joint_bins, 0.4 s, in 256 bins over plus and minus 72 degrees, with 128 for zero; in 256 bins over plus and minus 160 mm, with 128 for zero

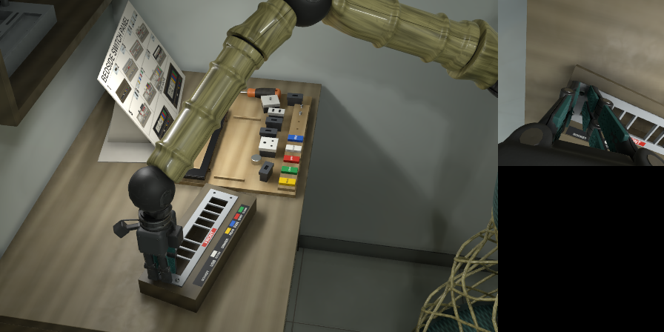R joints 115 20 34 74 -48 -57 -115, 910 -207 846, 1 0 -100, -60 -80 0, 17. Torso joints 583. Base. Camera 1052 649 1868, -28 -70 -65, -93 36 0

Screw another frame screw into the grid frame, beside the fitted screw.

128 128 128 128 128 128 128 0 128 128 128 128
